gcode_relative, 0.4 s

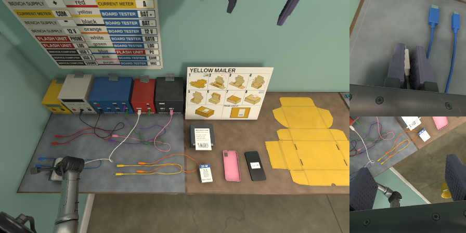R 613 25 643, 0 0 -100, 0 -100 0, 94. L 82 623 22, -43 73 -53, 86 51 0, 12. Base. Camera 219 28 823, 43 21 -88, 43 -90 0

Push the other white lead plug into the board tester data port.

T2 G91 G1 X0.0 Y0.0 Z0.0 A0.0 B0.0 C0.0 S0.0
